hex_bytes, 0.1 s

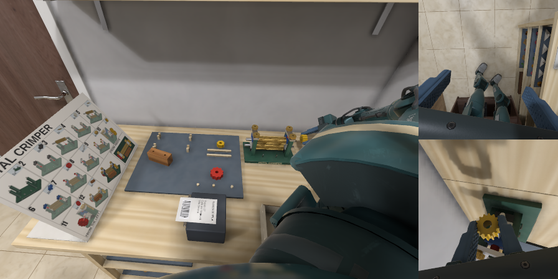R 397 504 588, -53 74 41, -3 47 -88, 30. L -466 296 -59, 0 100 0, 32 0 95, 110. Base. Head -42 41. Camera 594, 0 66 76, 100 0 0

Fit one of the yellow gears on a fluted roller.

82D8248388157ED809FF9800800800800800800000800800800800800
